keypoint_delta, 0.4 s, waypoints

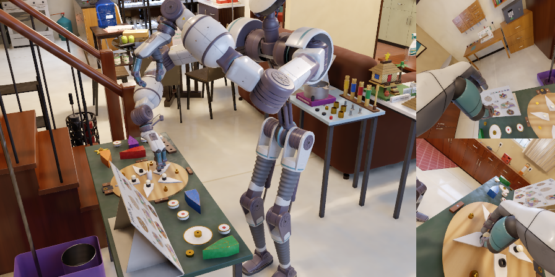R -267 969 1743, 0 100 1, 48 1 -88, 10, tips 22 43 152, 30 73 154, 6 75 155. L -226 448 1441, 0 100 1, 77 -1 64, 50, tips 22 -23 153, 30 -93 155, 6 -93 154. Camera 1819, -1 43 90, 100 3 0

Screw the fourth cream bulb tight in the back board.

R502500501512501491485500504t500508498i500495498m500494498 L499500500504501503497501497t500501501i500499500m500500501
